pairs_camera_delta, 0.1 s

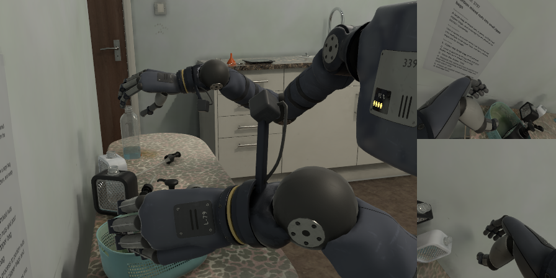R -188 -79 977, -63 54 56, -78 -40 -49, 42, tips 15 19 124, 21 75 126, 4 75 126, -12 76 122, -27 78 109. L -65 90 494, -31 18 94, 94 -9 32, 63, tips 15 -8 124, 21 -86 126, 4 -86 125, -12 -87 122, -26 -84 111. Camera 1126, -3 -96 -27

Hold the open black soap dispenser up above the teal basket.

R: position x=-10 y=+28 z=-37 rotation rx=-9.3 ry=+5.0 rz=-12.9 thumb thumb_x=+0 thumb_y=+0 thumb_z=+0 index index_x=+0 index_y=+0 index_z=-1 middle middle_x=+0 middle_y=+0 middle_z=+0 ring ring_x=+0 ring_y=+0 ring_z=+0 little little_x=+0 little_y=+0 little_z=+0 | L: position x=+0 y=+4 z=-1 rotation rx=-0.6 ry=-0.6 rz=-0.3 grip=+1 thumb thumb_x=+0 thumb_y=+0 thumb_z=+0 index index_x=+0 index_y=+0 index_z=+0 middle middle_x=+0 middle_y=-1 middle_z=+0 ring ring_x=+0 ring_y=+0 ring_z=+0 little little_x=+0 little_y=-3 little_z=-1
